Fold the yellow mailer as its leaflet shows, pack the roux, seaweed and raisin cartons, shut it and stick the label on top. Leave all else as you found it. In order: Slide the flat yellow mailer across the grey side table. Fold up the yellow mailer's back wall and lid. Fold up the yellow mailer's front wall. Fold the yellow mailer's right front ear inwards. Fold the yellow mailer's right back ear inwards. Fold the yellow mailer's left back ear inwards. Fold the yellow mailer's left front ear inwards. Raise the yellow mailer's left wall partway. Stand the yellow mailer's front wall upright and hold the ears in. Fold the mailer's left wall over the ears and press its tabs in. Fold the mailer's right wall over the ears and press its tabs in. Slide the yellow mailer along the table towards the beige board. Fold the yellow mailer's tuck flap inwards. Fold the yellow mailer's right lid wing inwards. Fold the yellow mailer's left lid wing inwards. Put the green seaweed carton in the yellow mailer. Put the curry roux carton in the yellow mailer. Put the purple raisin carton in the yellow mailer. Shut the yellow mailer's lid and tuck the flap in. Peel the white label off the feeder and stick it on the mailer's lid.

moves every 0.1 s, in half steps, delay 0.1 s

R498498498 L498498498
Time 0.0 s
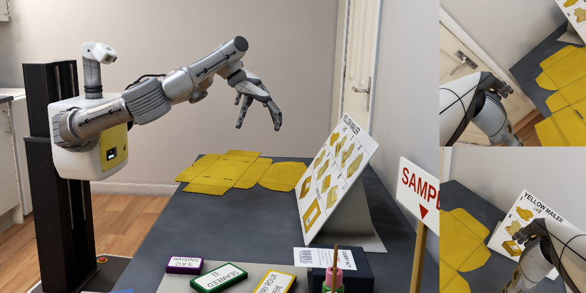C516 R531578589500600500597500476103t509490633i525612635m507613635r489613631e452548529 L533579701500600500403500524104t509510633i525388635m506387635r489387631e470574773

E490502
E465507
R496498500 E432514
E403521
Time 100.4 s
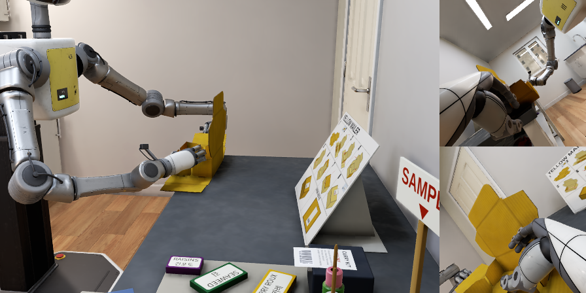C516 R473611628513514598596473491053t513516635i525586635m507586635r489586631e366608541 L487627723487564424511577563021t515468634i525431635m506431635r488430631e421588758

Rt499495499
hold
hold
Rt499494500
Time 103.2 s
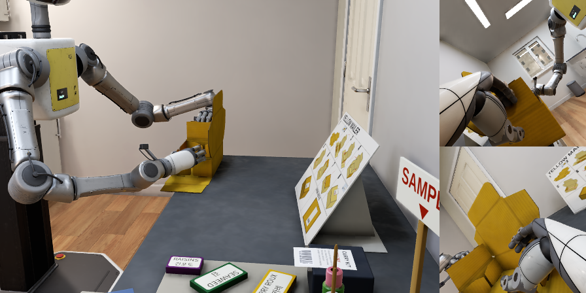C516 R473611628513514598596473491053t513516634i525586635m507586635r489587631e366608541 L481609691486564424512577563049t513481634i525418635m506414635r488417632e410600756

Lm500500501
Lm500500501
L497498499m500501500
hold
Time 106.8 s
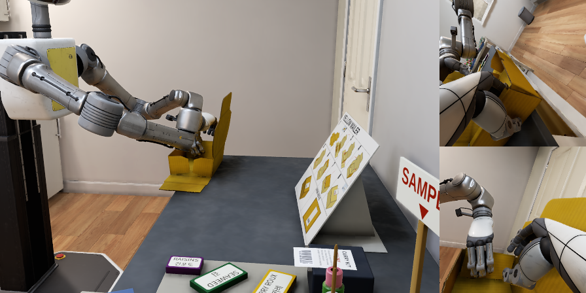C516 R485603658500581559546448572035t515526634i525577636m506579635r489577631e419561547 L479626682534593484524508597019t516464632i525428635m507429634r488427631e403599764

R510508526492478473500t500500501i500499500 Lt500486496i498512497m500504499
R510508526492478473500t500503500i500498500 Lt500486496i498512497r500501500
R510510531493480475500t499497501i500502501m500500501 Lt500485495i499513496m500504499
R509514535495484480500t500498500i500500501m500498500 Lt500484495i499514496m500505499r500502500
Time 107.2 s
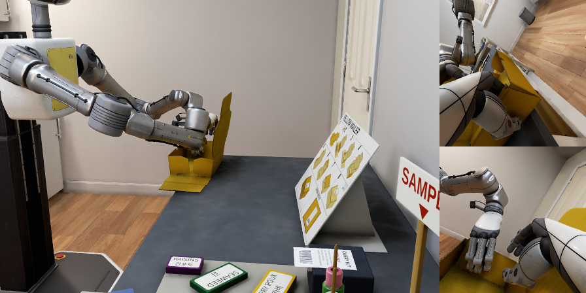C516 R488606664507584554522446581031t515529634i525575635m506577635r489576631e423563555 L479626682535592484524508597016t517462632i525429635m507430634r488428630e403599764

R507522541497490488500i500500501m500498500 Lt500483494i499515496m499506498
R506528543499496494500i500499500 Lt500482493r500502500
R503522531498498496500 Lt500480493i498516495m499506498r500502500
R500508513499500498500 Lt500479492i497516494m500506498r500502500
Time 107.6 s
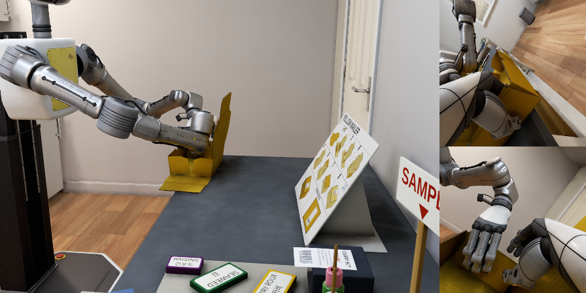C516 R490611673509584553515446583032t515526634i525574636m506575635r489576631e425567564 L479626682535592484524508597013t517461632i525431635m506432634r488430630e403599764

Lt500478492i497517494m500507498r500502500
Lt500478491i497518494m500508497r500502500
Lt500477490i498519493r500502500
L499498498t500476490i498520493m500509497r500503500
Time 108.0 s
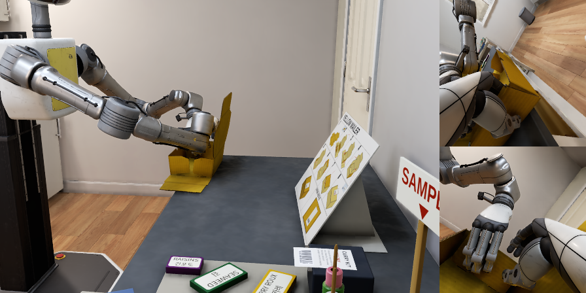C516 R490611673510584553515446583032t515526634i525574636m506575635r489576631e425567565 L479626682535592484524508597012t517460632i524432635m506433634r489433630e403599764

Lt500475489
R498498496 L498498496t500474488i497520492r500503499
Lt500472487i497521492m500509496r500503499
L499498498t500471487m499510496r500503499
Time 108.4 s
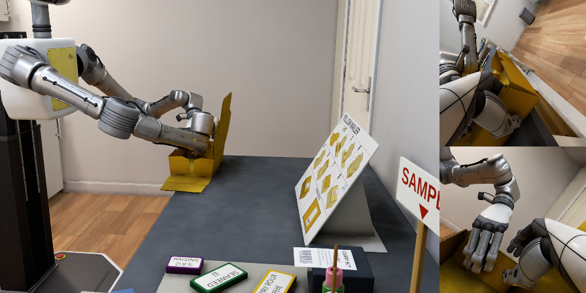C516 R490611673510584553515446583032t515526634i525574636m506575635r489576631e425567564 L479626682535592484524508597010t517460632i524433635m507434634r488435630e403599764

Lt500471487i498522491
Lt500470486i498523491m499510496
Lt500469485i497524490m500511495r500503499
R498498496500498500500 L498498496504498500500t500468485
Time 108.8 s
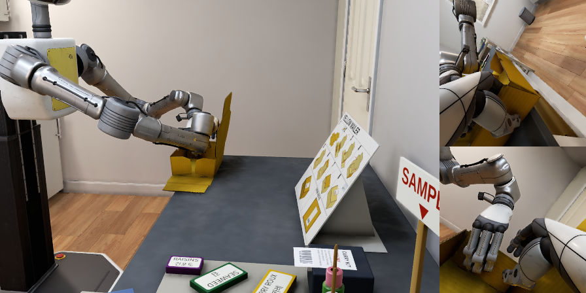C516 R490611673510584553515446583032t515526634i525574636m506575635r489576631e425567564 L479626682535592484524508597009t517459632i525433635m506434634r488435630e403599764

R500498496500496500500 L498498495507496501500t500468485m500511495
L499498494508496503500t499471486i500523490m500510495
L498500495508496503500t499481492i501516494m500506497r500501500
L498500495508496503500t499496499i500504499m500501500r500499500
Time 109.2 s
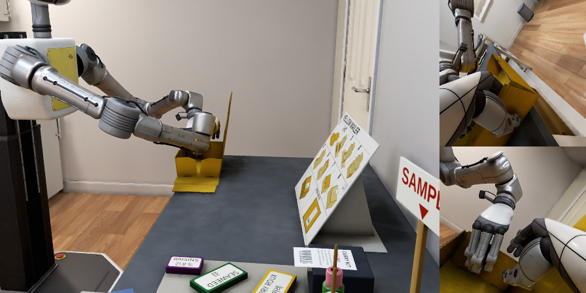C516 R491611672509584554513446583032t515526634i525574636m506575635r489576631e425567565 L479626681533594490521503598009t517459632i524433635m507435634r488437630e405599763

L498498495510498502500t500500499i497500500m499500500
L499498494510498502500t500499499i498499500m500499500r500499500
L499500494507496501500t500498499r500499500
Lt500498499i500499500m500499500r500498500
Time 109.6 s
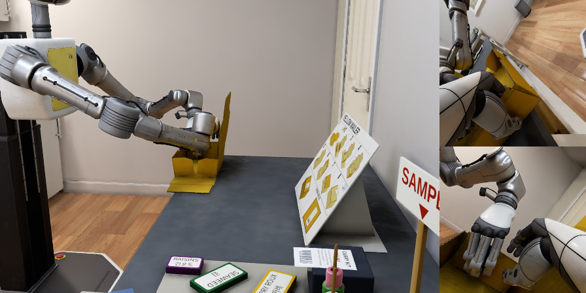C516 R491611672509584554513446583032t515526634i525574636m506575635r489576631e425567565 L479626680532595497519497598015t516463633i521431636m507433634r488436630e407598761

L497498499500500500500t500498500i503503499r500499501
L498498501497502499500t501489497i502509497m500503499r500502501
L499498503495502498500t502477492i501515495m500507498
L499498503492502497500t504464483i498522491m500511496
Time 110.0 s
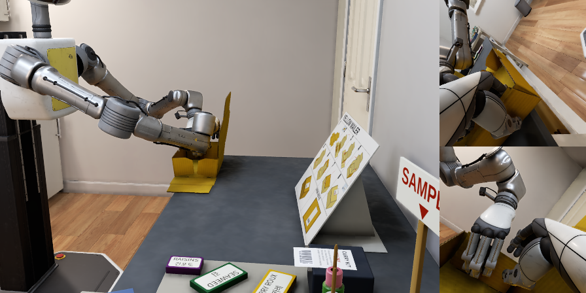C516 R491611672509584554513446583032t515526634i525574636m506575635r489576631e425567565 L479626680533594495519499598009t517459632i524434635m507435634r488436631e407598762

L497496503490502498500t504466482i498522491m499510496
L497496503492502497500t503469483i498522490m499511495r500506498
L498496501492504497500t503470484i498523490
L498498501492504497500t503470484i496524490m500512495r500507498
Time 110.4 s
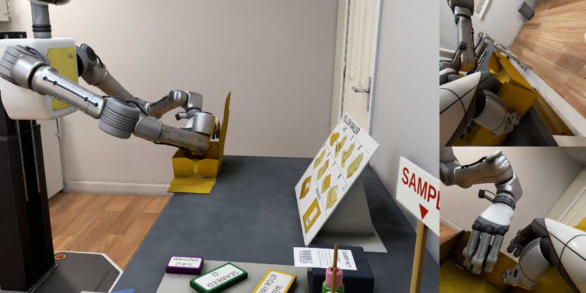C516 R491611672509584554513446583032t515526634i525574636m506575635r489576631e425567565 L479626681534593488521505598003t518455631i527436634m506436634r488437631e404599763

L496498502492502497500t503469483
Lt503468482
Lt504468482i493521490r501509497
Lt504468482
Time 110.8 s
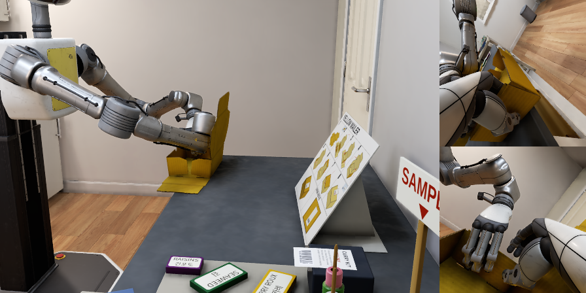C516 R491611672509584553513446583032t515526634i525574636m506575635r489576631e425567565 L479626681535592484522508597003t518456632i527437634m507436634r488436632e403600764

Lt504468483
Lt504469483
Lt503469483i499524489
Lt503469483
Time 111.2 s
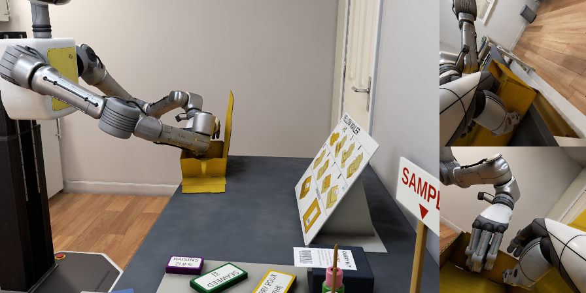C516 R491611672509584554513446583032t515526634i525574636m506575635r489576631e425567565 L479626681535592484522508597002t518455631i522435635m507437634r489440631e403599764

Lt503469483i497525488
Lt504466481m499510495r500509496
Lt504466481
Lt504467482i499521490
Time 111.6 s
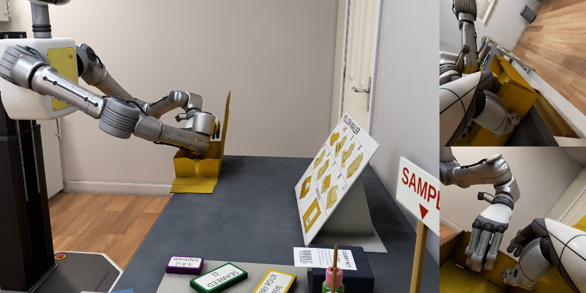C516 R491611672509584554513446583032t515526634i525574636m506575635r489576631e425567565 L479626681535592484522508597003t518456632i521437634m507438634r489440630e403599764

L497496499t504468482r500503499
Lt504468483
Lt504469483i500521490m499508496
R501502502500490500500 Lt502476489i501517493m499506497r500503499
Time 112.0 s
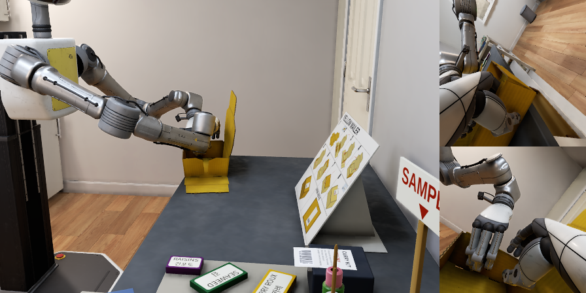C516 R491611672509584554513446583032t515526634i525574636m506575635r489576631e425567565 L479626681535592484522508597002t518456631i521436635m507438634r489441630e403599764

R506506504500476500500 Lt501484493i501513495m499504498r500502499
R509510505500472500500 Lt500491497i501509497m500502499r500501500
R506512504500476500500 Lt499495499i500507498m500501500r500501500
R502512504500484500500 Lt499497499i500506498r500501499
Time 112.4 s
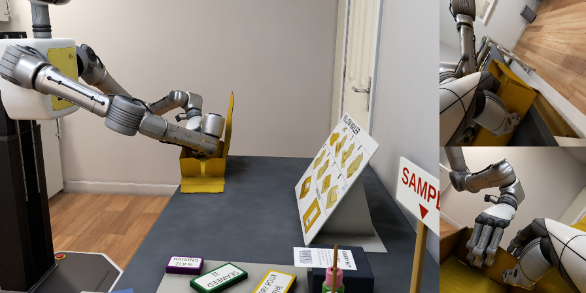C516 R492614673499584555498445584032t515526634i525575636m506575635r489576631e429566576 L479626681535592484522508597005t517457632i523435635m506437634r489440631e403599764

R498516501500490500500 Lt499498500i500504499m500501500r500500499
R497522499 Lt499499500m500500499
R497528499m500498500 Lt500497500i500505499r500499500
R497528499m500496500 Lt501496499i500504499m500500501
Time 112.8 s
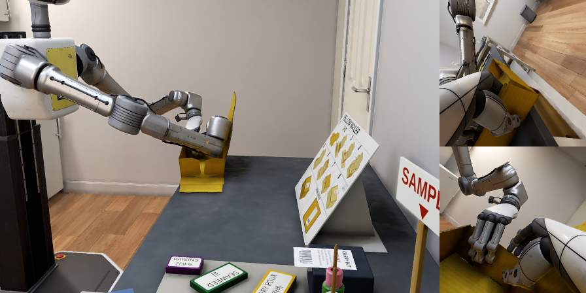C516 R492615673496583556494444583035t515526634i525577636m507579635r489576631e429567580 L479626681535592484522508597007t517460633i524436635m506437634r489440630e403599764

Ri500497499m500494500 Lm500500501r499498501
Rm500492500 Lt502496499
Ri500495499m500491499 Lt502496499
Ri499494499m500490499r500499500 Lt502496499
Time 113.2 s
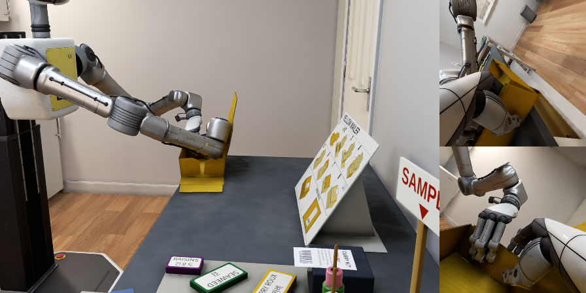C516 R492615673496582557494443582037t515526634i525579635m507581636r489576631e429568581 L479626681535592484522508597007t517460634i524436635m506437635r488438631e403599764

Ri499493500m499488498 Lt502496499
Ri499492500m499487498 Lt502497499
R496528502i499492500m499486497 Lt502497499i500503499
R498534501i499491499m500486497 Lt502497499
R498536501m500485496 Lt502496499
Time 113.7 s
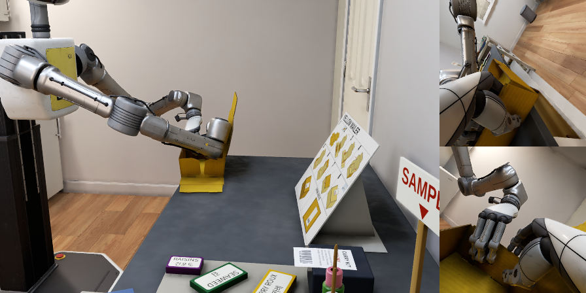C516 R492615673496582557494442582036t515526634i525578636m506579637r489576631e429569581 L479626681535592484522508597007t517460634i524436635m506437635r488438631e403599764

Ri499490499 Lt502496499
Ri499489499m500484495 Lt502496499
Rm500483495 Lt502496499
Ri499488498m500482495 Lt503496499
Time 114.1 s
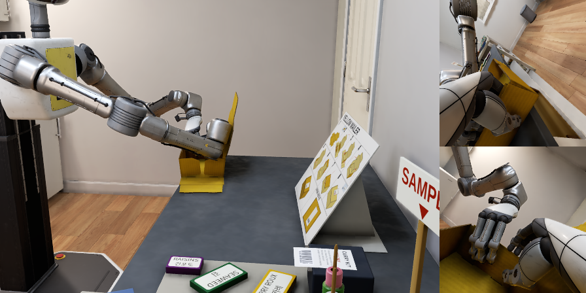C516 R492616673496581558494442581036t515526634i525578636m507579636r489576631e429569582 L479626681535592484522508597007t517460634i524436635m506437635r488438631e403599764

Ri499488498 Lt503496499
Ri499487498m499481494 Lt503496499
R496522500m499481494 L501500497503496501500t503486495i499509497m500503499r500502499
R496506502i498487498m499480494 L500500496506490504500t504479492i498513496m500505498r500503499
R497488499i499487498 L499500494509486505500t502491497i499505498m500502499r500501500
